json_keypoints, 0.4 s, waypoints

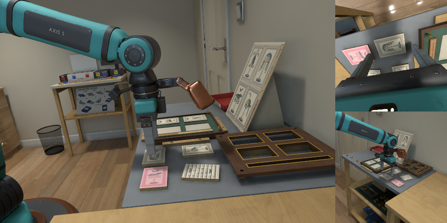R 659 -37 51, 0 0 -100, -12 99 0, 95. Camera 801 -585 293, -16 95 -28, 99 13 -11
{"arm": {"points": [659.3, -36.9, 170.6, 666.5, -93.6, 50.5, 652.3, 20.5, 50.8]}}

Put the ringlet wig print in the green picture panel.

{"arm": {"points": [658.1, -37.5, 166.0, 665.4, -94.6, 46.0, 651.1, 19.6, 46.0]}}
